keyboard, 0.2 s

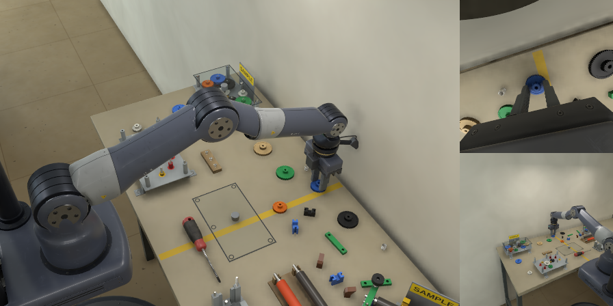R 243 1064 979, 0 100 -1, 45 0 -90, 30. Base. Camera 1907, 0 70 72, 100 1 0

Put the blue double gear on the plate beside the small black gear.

> x30
